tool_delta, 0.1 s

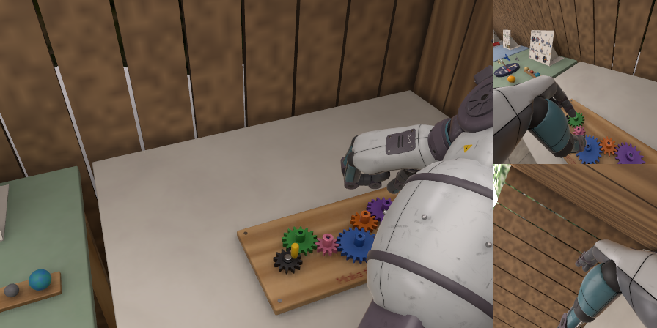R 468 319 707, -99 -10 13, 14 -6 99, 119, tips 21 -14 152, 30 130 154, 6 130 155. L 198 466 537, 8 93 37, 98 0 -20, 25, tips 22 -26 153, 22 -90 155, 9 -54 92. Camera 667, -2 62 79, 100 2 0

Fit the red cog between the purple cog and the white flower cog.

R500499500t500500500i500500500m500500500 L465495484500500500499t500500500i500500500m500500500
